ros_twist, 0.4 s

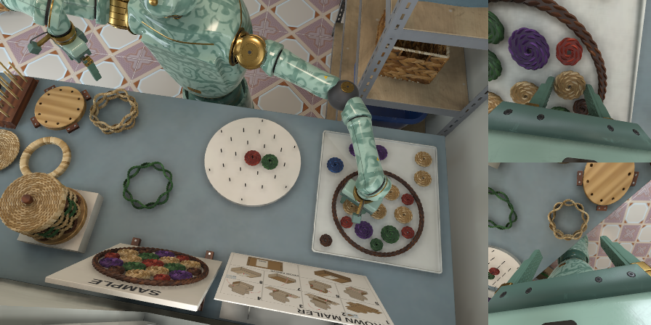R 397 -209 281, 1 0 -100, -33 -94 0, 110. L 423 705 19, 0 -1 -100, -26 -97 1, 57. Base. Camera 860 514 1140, -37 -16 -92, -37 93 -1

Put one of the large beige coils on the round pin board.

right_twist: {linear: {x: 0.000, y: 0.000, z: 0.000}, angular: {x: 0.00, y: 0.00, z: 0.00}}
right_gripper: {position: 0.110}
left_twist: {linear: {x: 0.001, y: -0.034, z: 0.110}, angular: {x: 0.00, y: 0.00, z: 0.04}}
left_gripper: {position: 0.049}
cmd_vel: {linear: {x: 0.000, y: 0.000}, angular: {z: 0.000}}
